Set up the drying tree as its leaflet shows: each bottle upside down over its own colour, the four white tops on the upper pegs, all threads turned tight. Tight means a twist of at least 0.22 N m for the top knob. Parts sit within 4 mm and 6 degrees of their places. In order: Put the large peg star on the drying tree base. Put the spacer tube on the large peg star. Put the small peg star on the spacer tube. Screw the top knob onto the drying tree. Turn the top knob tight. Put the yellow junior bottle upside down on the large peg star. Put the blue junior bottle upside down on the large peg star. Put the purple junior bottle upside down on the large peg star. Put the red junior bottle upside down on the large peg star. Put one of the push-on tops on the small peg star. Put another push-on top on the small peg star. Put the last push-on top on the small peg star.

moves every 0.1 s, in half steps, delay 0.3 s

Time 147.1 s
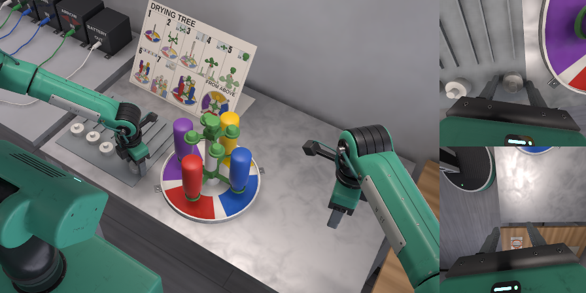C551 R570704370500600500540500592060e584649278 L447783453500600500564500423054e365682454

L499498498500500500490
L499498498500500500490
hold
hold
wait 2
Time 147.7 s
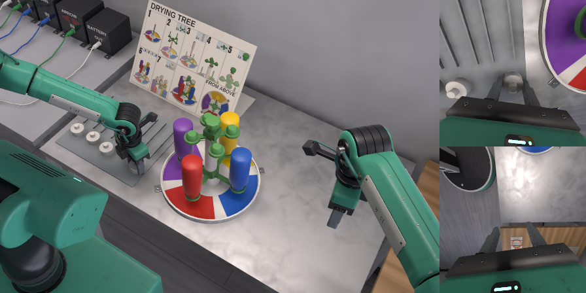C551 R570704370500600500540500592060e584649278 L447783453500600500564500423043e365682454

L500486500
L500468500e499480498
L499440498
L501416497
L505400497
L510392497e492452491
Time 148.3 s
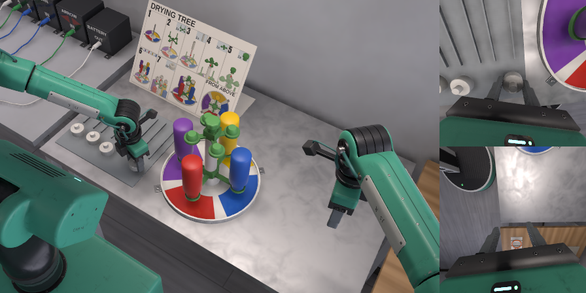C551 R570704370500600500540500592060e584649278 L447779453500600500564500423043e365680453

L517392497
L528394496
L536398494
L543400494e535454496
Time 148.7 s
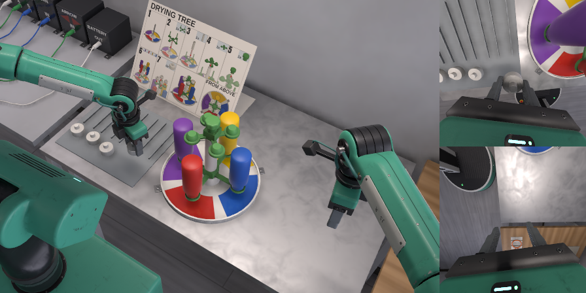C551 R570704370500600500540500592060e584648278 L449757453501600500564500424043e361672451

L552404494e549452498
L561412493e559458499
L571420492e568462498
L577426491e574466497
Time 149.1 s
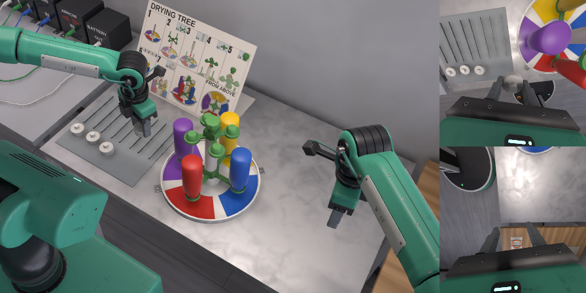C551 R570704370500600500540500592060e584649278 L457736452500600500565500424043e365662450

L583430492e582468495
L587438492e590472493
L591446490e593476489
L594450491
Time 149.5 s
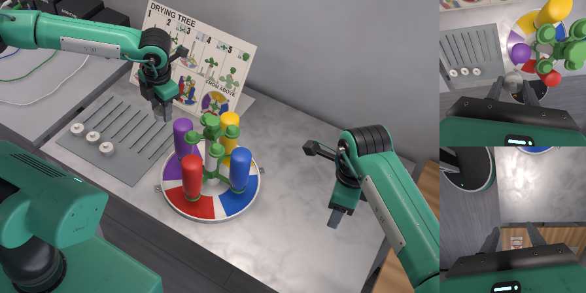C551 R570704370500600500540500592060e584649279 L473719451500600500565500424043e378653449

L595458490
L598468491
L596490492
L587516492
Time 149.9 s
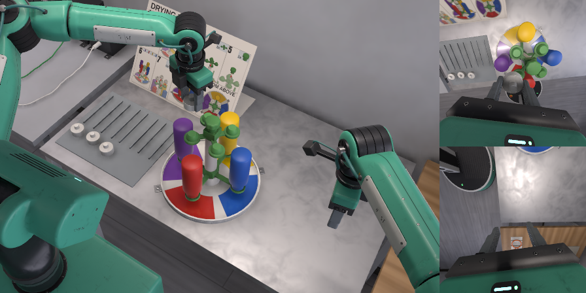C551 R570704370500600500540500592060e584648278 L496707449499600500565501424043e403647446

L566544495499498498500
L540564498
L516560500
L504542500
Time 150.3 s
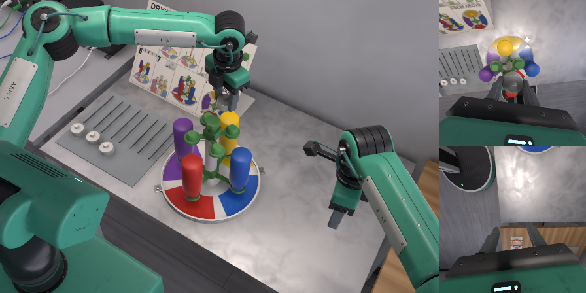C551 R570705370500600500540500592060e584648278 L514708448499600500565501424043e419648443

L497526499
L497516499
L497510499
L497506499
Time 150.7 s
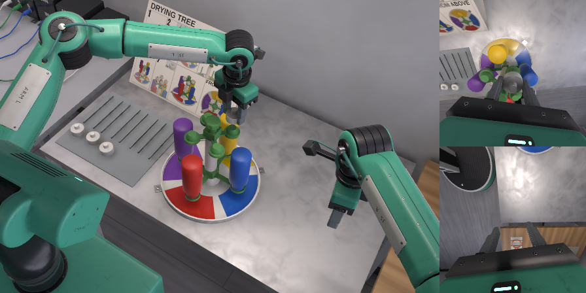C551 R570704370500600500540500592060e584648278 L518720448500600500565500424043e425655443

hold
hold
hold
hold
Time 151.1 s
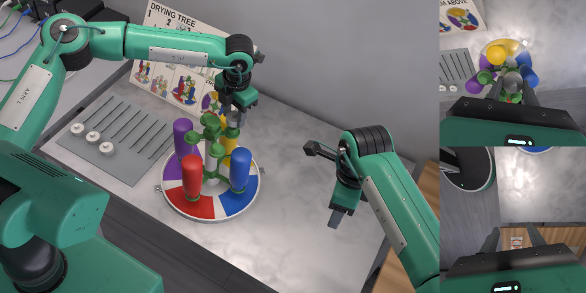C551 R570704370500600500540500592060e584648278 L518721448500600500565500424043e425656444

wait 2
L494510497e502502499
L493524495
L494530497501500497500
L495528498
L497524499
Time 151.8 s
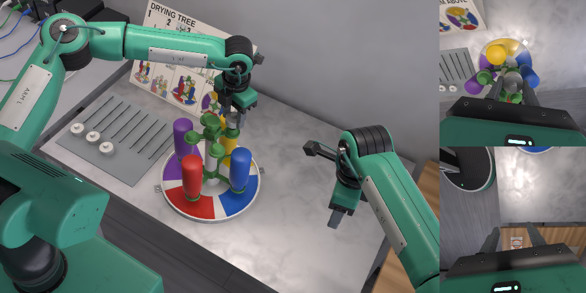C551 R570705370500600500540500592060e584648278 L518723448500600500565500424043e425656444

L497520499
L497512499
hold
hold
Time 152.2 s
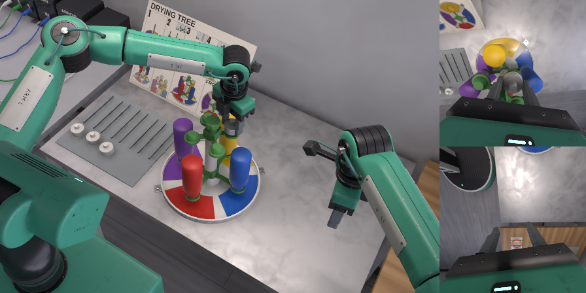C551 R570704370500600500540500592060e584649278 L517729447501600500565500424043e424658445

hold
L496500497500500500515
hold
hold
hold
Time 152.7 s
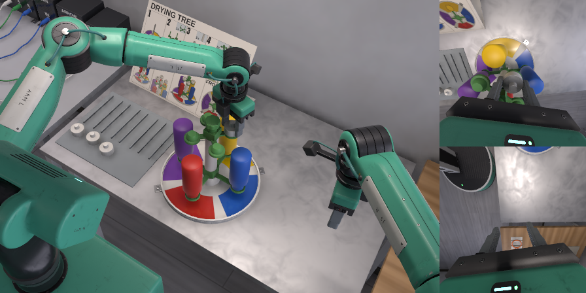C551 R570704370500600500540500592060e584649278 L517730447501600500565500424043e424659445

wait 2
L498484501
L497466499
L496440497500498500500
L495420498500494500504
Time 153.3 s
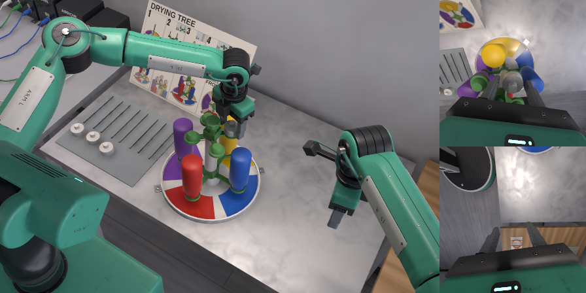C551 R570704370500600500540500592060e584649278 L517730447501600500565500424058e424659445

L481408504500486500500
L463412507498478501500
L434438514498472501500e445462504
L412470520500468500500e422472512
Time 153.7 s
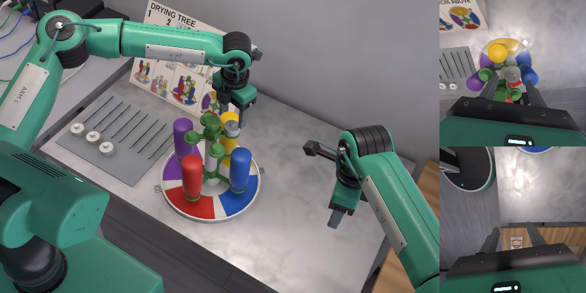C551 R570705370500600500540500592060e584649278 L516714448501600501569500428062e422652443

L399504525500470500500e410490519
L396526524500474500500
L398536523498476501500
L403540523498476501500
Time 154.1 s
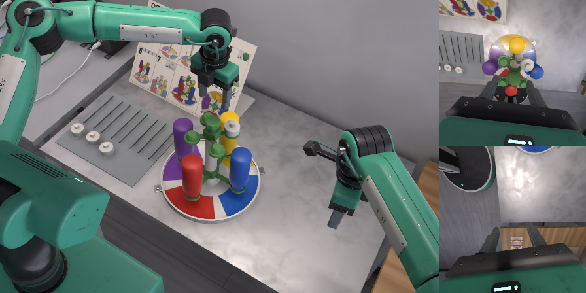C551 R570704370500600500540500592060e584648278 L502706451501600501582500443062e411646444

L401542524500476500500
L398544523500476500500
L398542523498476501500e413520501
L400544522498476501500e417520496
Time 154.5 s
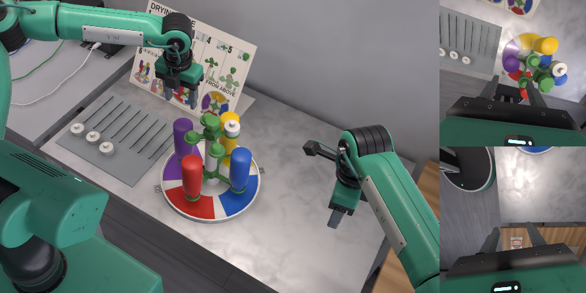C551 R570704370500600500540500592060e584648278 L481715456501600500591499459062e390648448

L401544524501476502500
L401544524501476502500
L403548523500476500500
L404554522500476500500
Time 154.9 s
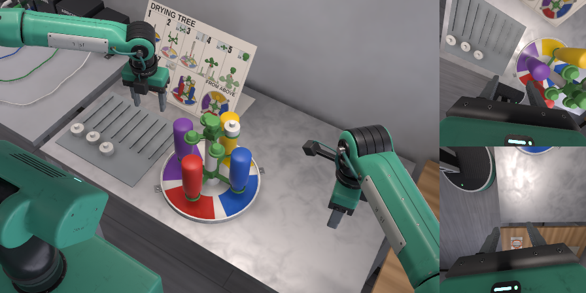C551 R570704370500600500540500592060e584649278 L457726461501600500597499478062e366654447

L411562521498474501500e434534484
L420568517498474501500e440548488
L429578517501472502500e447562491
L437588515501472502500e461552492
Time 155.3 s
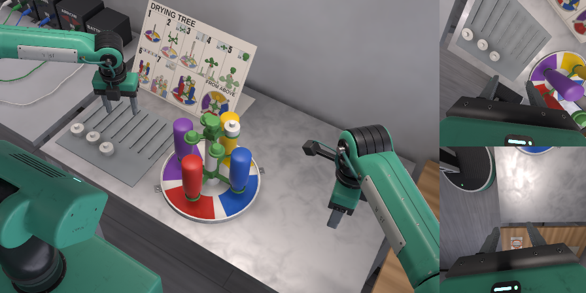C551 R570704370500600500540500592060e584649278 L437737466501600500600499496062e348662444

L455588509500474500500e477548497
L469584506500478500500e487548501
L483568503500484500500e498538505
L494546501500488500500e506518506
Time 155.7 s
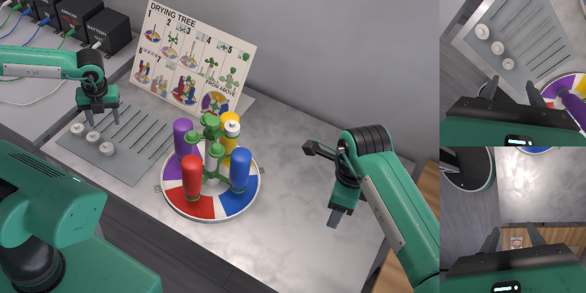C551 R570704370500600500540500592060e584649278 L424756469501600500599499516062e339673442

L499526498e510506506
L499516498503496501500e507506505
L499508498
L499506498500498500500
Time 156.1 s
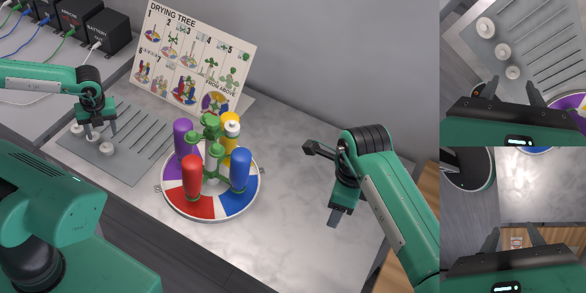C551 R570705370500600500540500592060e584648279 L422767469500600499597500525062e338678443

hold
hold
hold
hold
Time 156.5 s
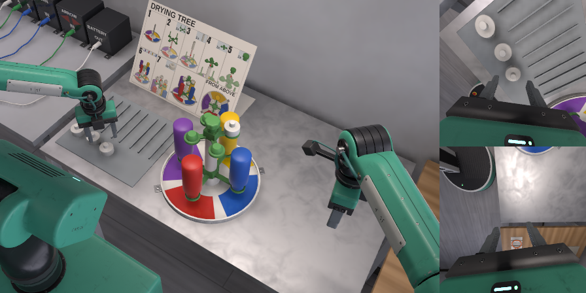C551 R570704370500600500540500592060e584648279 L422769469500600500596500527062e339679443

hold
L499510498
L501526497
L501546497
L500558496
L500552496
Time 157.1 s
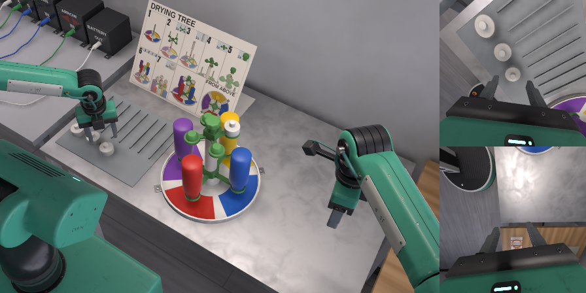C551 R570704370500600500540500592060e584648279 L422770469500600500596500527062e339680443

L501534497
L499516498
L499504498
hold
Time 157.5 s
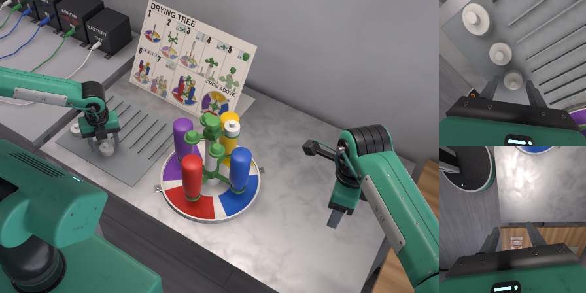C551 R570704370500600500540500592060e584648279 L422782469500600500596500527062e343684445

L499498498500500500460
L499498498500500500460
L499498498500500500460
L499498498500500500490
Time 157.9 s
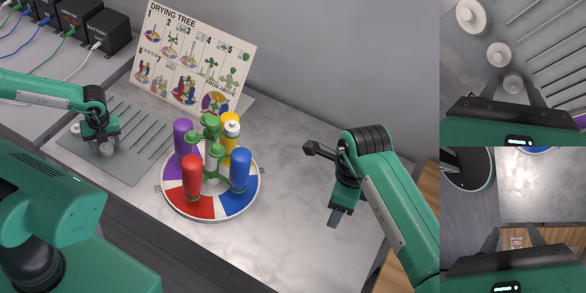C551 R570704370500600500540500592060e584648279 L422783469500600500596500527062e343684445

L499498498500500500490
L500498500500500500490
hold
hold
hold
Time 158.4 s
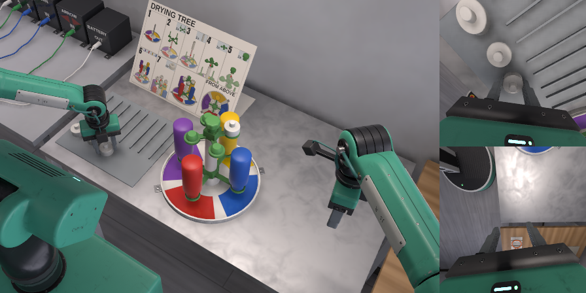C551 R570704370500600500540500592060e584648279 L422783469500600500596500527042e343684445

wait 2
L499482498
L501464497e499484498
L503436494e489474492
L511412487e492472493
L529404474e504470500
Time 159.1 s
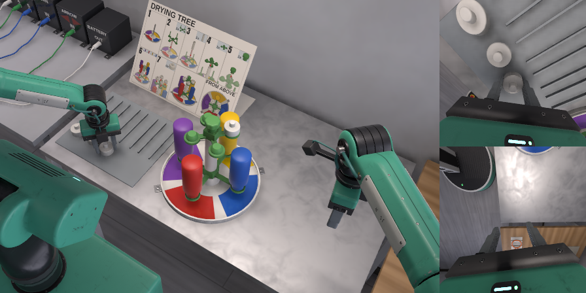C551 R570704370500600500540500592060e584648279 L422782469500600500596500527042e342684445

L548408464e525464509
L565426452e544466517
L577432445e556468521
L579440441e566466523
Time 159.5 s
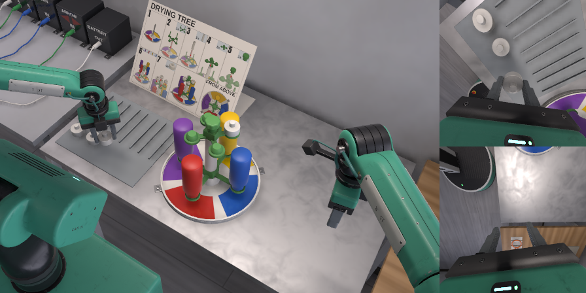C551 R570704370500600500540500592060e584648279 L427763465500600500596500527042e342676444

L578444440e574464521
L581444440e577464519
L581446440e580464515
L582444438e587464511
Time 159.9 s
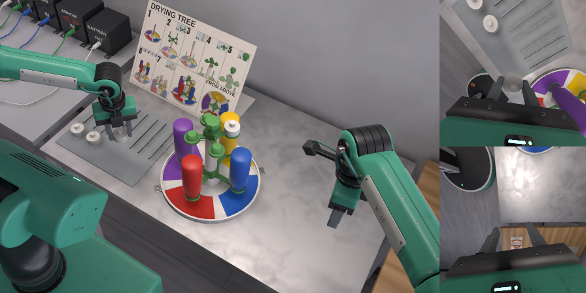C551 R570704370500600500540500592060e584648279 L441751456500600500596500527042e351671448

L580446439e586464506
L579446440e586464502
L579444441e586466498
L579446441e587466492
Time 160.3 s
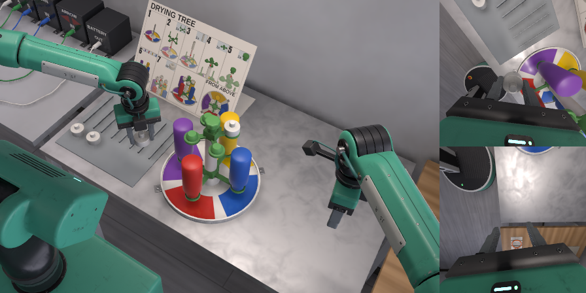C551 R570704370500600500540500592060e584649279 L459739443499600501596500527042e368662451

L580448443e590470488
L589450450e594472484
L593458461e595480481
L593474486e589492482
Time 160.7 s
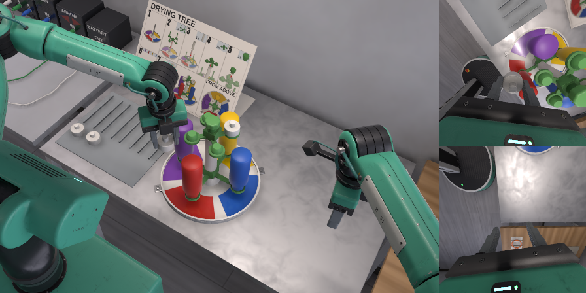C551 R570705370500600500540500592060e584649278 L476728431499600501596500527042e387654450

L585492512499500498500
L562506525
L535512529
L515510523
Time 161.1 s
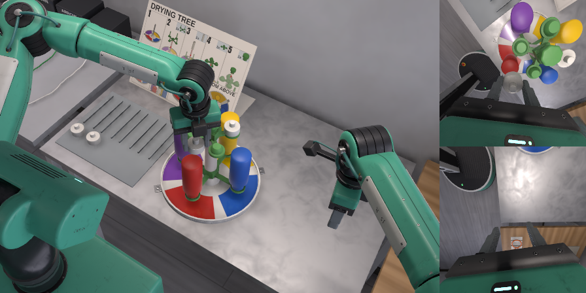C551 R570704370500600500540500592060e584648278 L499719424499600501596501527042e411650446

L506508515
L502504508
L500502504
L499500503
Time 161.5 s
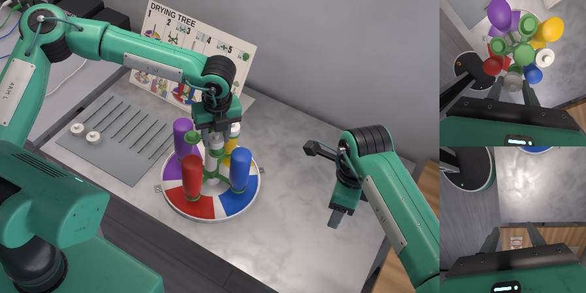C551 R570705370500600500540500592060e584648279 L506721429500600500596500527042e415652446

hold
hold
hold
hold
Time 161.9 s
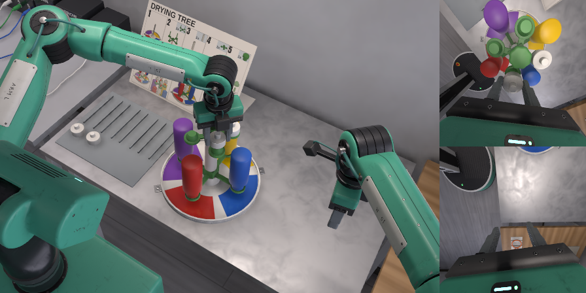C551 R570704370500600500540500592060e584648278 L507722431500600500596500527042e416653446

L497510502
L497520502501500497500
L496526500
L496526500
L497524499
L497520499
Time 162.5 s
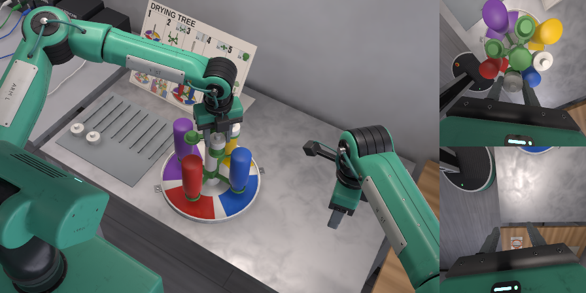C551 R570704370500600500540500592060e584648278 L507724431501600501596499527042e416654446

L497512499
hold
hold
hold
